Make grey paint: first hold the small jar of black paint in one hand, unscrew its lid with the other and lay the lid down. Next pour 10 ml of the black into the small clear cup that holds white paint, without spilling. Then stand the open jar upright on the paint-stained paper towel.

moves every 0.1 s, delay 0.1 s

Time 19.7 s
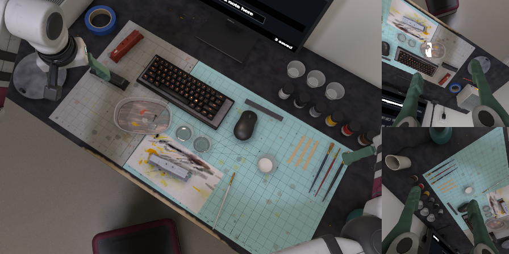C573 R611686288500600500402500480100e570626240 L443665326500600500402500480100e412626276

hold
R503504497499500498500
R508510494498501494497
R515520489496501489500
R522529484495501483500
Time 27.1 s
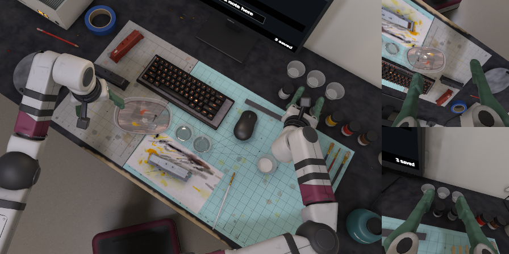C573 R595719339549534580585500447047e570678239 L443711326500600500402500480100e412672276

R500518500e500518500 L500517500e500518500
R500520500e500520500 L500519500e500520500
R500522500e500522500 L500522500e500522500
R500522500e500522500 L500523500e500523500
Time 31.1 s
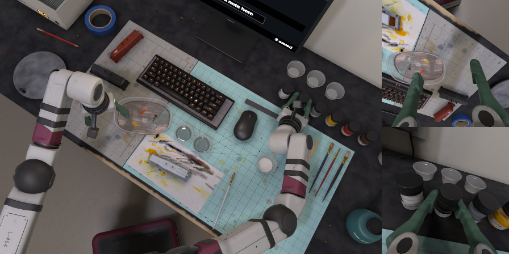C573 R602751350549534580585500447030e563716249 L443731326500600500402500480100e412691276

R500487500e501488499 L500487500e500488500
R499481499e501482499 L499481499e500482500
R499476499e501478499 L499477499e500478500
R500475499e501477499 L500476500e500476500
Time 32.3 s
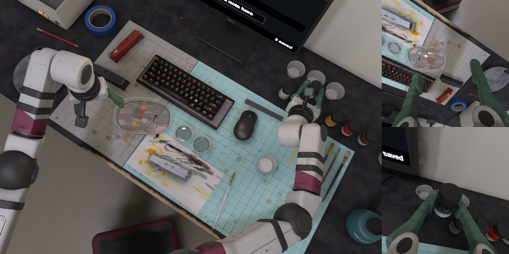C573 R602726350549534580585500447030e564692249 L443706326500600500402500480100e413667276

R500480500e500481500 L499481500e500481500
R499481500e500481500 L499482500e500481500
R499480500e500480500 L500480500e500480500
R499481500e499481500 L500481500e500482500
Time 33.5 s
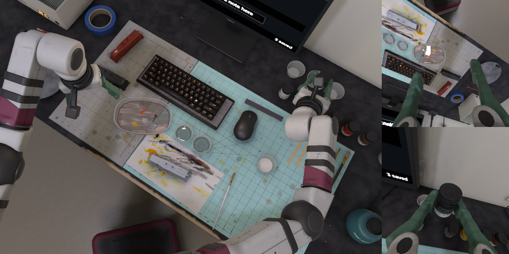C573 R602712350549534580585500447030e563677249 L443692326500600500402500480100e412652276

R485500499498495500500 L496508501499503496500
R471503497496491500500 L492515503498506493470
R454505495495486500500 L486522506497509490500
R442508492494482500500 L485523506498509491460
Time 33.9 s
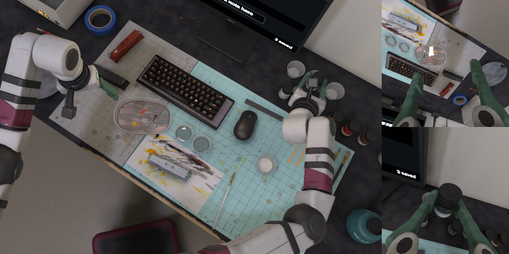C573 R595713350543537582589499454030e564676247 L442695327505600498401505485098e410655277

R437510489492480501500 L488517505500507495461
R436512487492480502500 L494509503501505498500
R437512486493480502500
R437511485494480502500 L500500500
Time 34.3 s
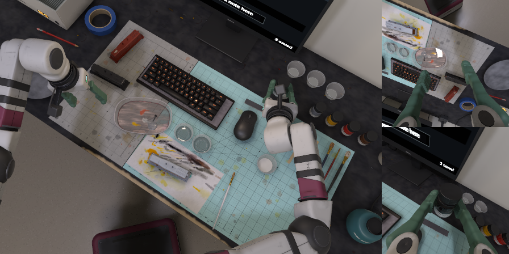C573 R569717346520546587598496480030e566676241 L437703329514599495401514496064e405658277

R436509484495480502500
R434507485497480502500
R433504487498480503500
R434501489500479503500
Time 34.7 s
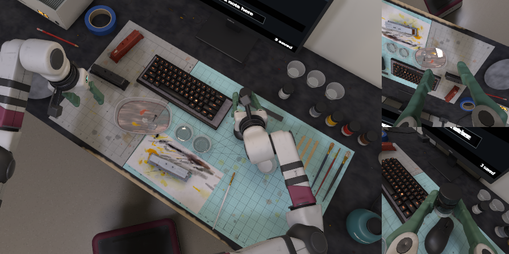C573 R541721340493552585600497509030e565682237 L437703329514599496401514496051e405658277

R434498491502479503500
R434495493503479502500
R433494496504478502500
R433495499505478502500
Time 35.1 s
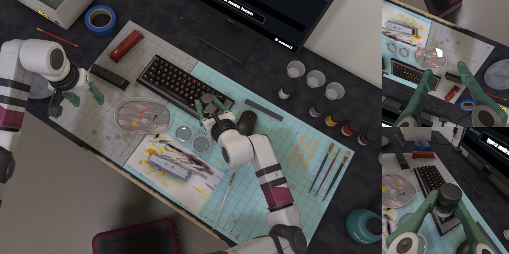C573 R513721336466550580592500539030e558694238 L437703329514599496401514496051e405658277

R433496501505479502500
R434498502504480501500
R434500501503480500500
R435503499501481500500
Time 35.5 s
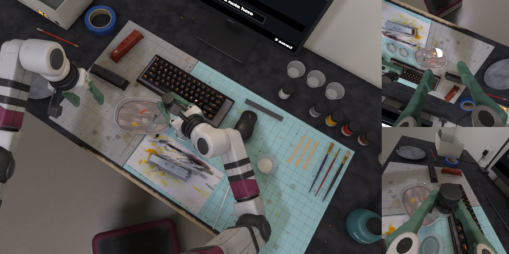C573 R484720336442543569576498565030e540709246 L437703329514599496401514496051e405658277

R435506496499481499500
R436507493498480498500
R437506489498480498500
R444504487497483498500
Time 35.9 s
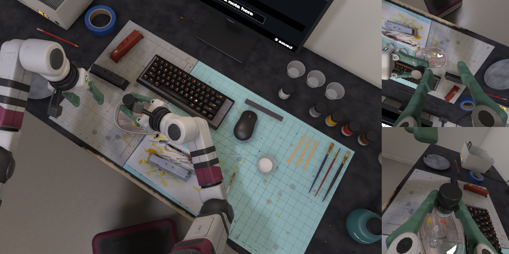C573 R456723335425544550554497584030e519715255 L437703329514599496401514496051e405658277

R457501487497486498500
R472498490498490499500
R487496495
R496496499
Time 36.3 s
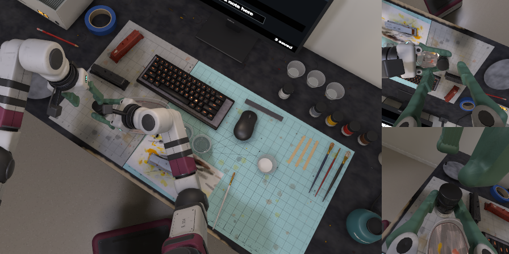C573 R436724330418548532535499594030e505715261 L436703329514599496401514496051e405658277

R499497500500499500500
hold
hold
R500499500
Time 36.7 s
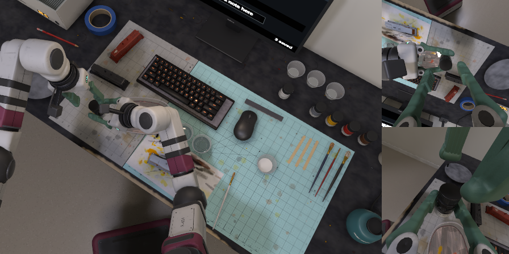C573 R435722330418548530534499594030e505714262 L437703329514599496401514496051e405658277

hold
R500499499
L500500500
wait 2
L501503500
L501507500
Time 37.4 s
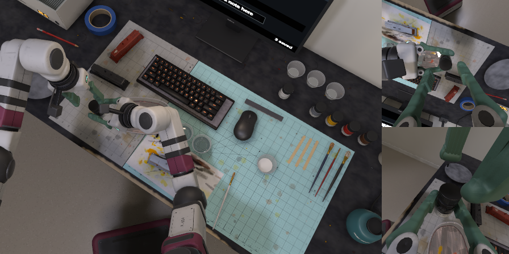C573 R435722330418548530534499594030e505714262 L437703329514599496401514496051e405658277

L502512501
L502515501
L502514500
L502513499
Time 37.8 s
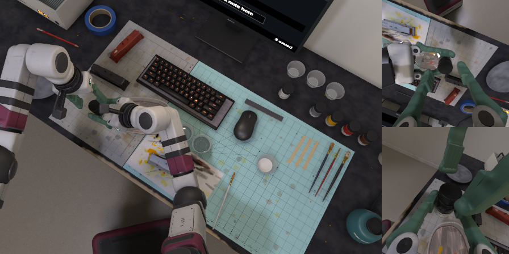C573 R435722330418548530534499594030e505714262 L437709329514599495401514496051e406659277

L502510500
L501507500
hold
hold
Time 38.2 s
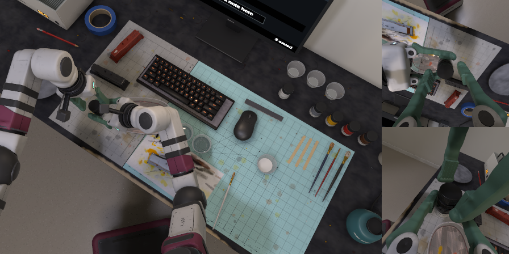C573 R435722330418548530534499594030e505714262 L438713329514599495401514496051e406660276

hold
L500500500500500500460
L500500500500500500460
L500499499500500500460
hold
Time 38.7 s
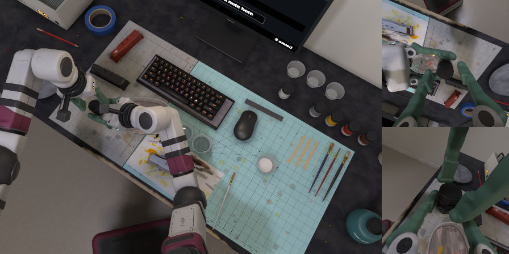C573 R435722330418548530534499594030e505714262 L438713329514599496401514496051e406660276

hold
L500500500500500500460
L500500500500500500460
L500500500500500500466
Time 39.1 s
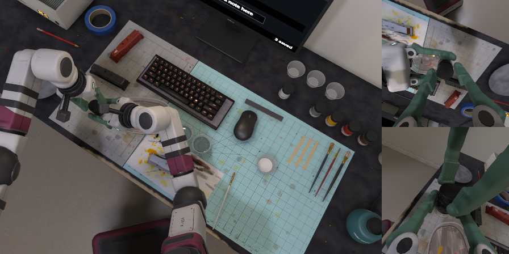C573 R435722330418548530534499594030e505714262 L438713329514599495401514496034e406661276

hold
hold
hold
hold
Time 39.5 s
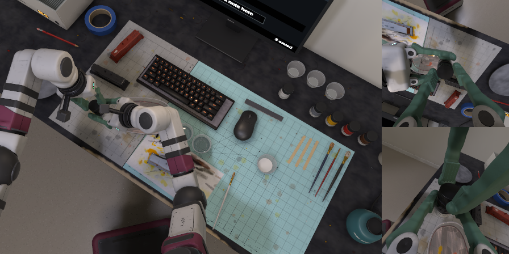C573 R435722330418548530534499594030e505714262 L438713329514599495401514496033e406660276

hold
hold
L500499500499489500500
L500499500497477501500
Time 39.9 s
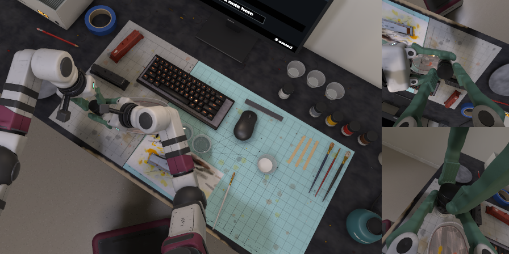C573 R435722330418548530534499594030e505714262 L438713329514599495401514496033e406660276

L500500501495463502500
L500500501494452502500
L500500500493448502500
L500500500493448502500
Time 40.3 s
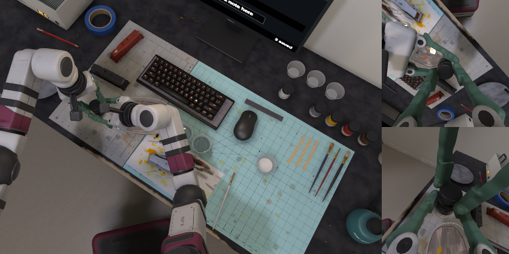C573 R435722330417548528532499595029e505714263 L438713329514599495415510449033e406661276

L500499500493449502500
L500499501493450502500
L500499501494450503500
L500499501494450503500
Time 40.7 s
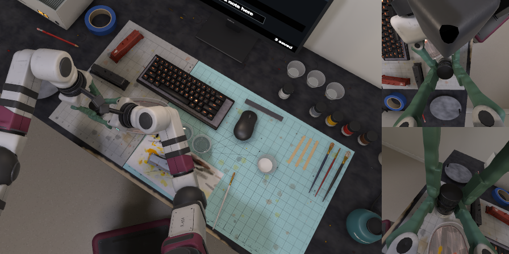C573 R435722330418548530534499594029e505714262 L438713329515599495476499403033e406661276

L500500501494450502500
L500499501494451502500
L500499501493450502500
L500499502493450503500
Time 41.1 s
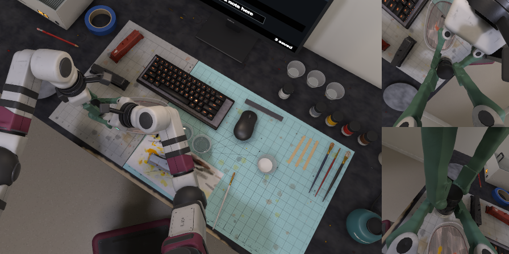C573 R435722330417548530534499594029e505714262 L438713329515599495549489414033e406662276

L500499502494450503500
L500499501494450503500
L499500501494450502500
L499499501494450503500
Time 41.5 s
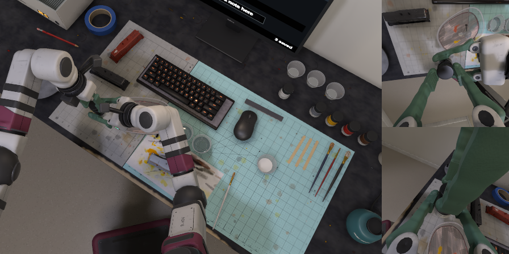C573 R435722330417548530534500594029e505714262 L438712329514599495595485474033e406661276

L499499502493451503500
L499500502493451503500
L499499502494450503500
L499499501494450503500
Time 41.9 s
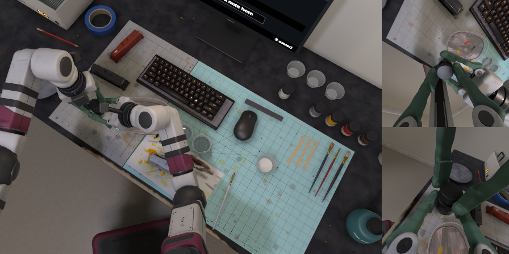C573 R435722330418548530534500594029e504714262 L438712329515599495587490548033e406660277

L498500501494450503500
L498500501493450502500
L499500501493450502500
L499499501493450503500
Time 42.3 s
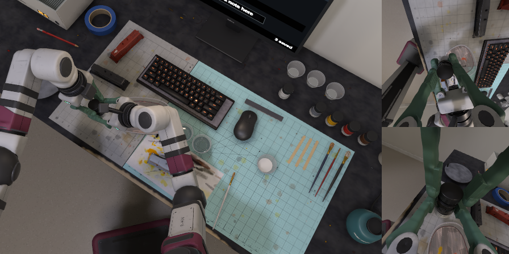C573 R435722330418548530534500594029e504714262 L438712329515599495530500596033e406661276

L499499501493450503500
L499500501493450503500
L499500500493451502500
L499499500494452502500
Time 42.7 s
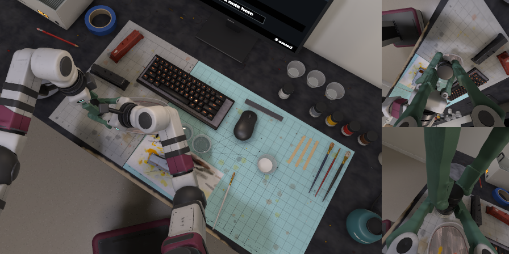C573 R435722330418548530534499594029e504714262 L438712329514599495455511589033e406660277

L499500500495461502500
L499499500496472502500
L499497500498485501500
L499493500
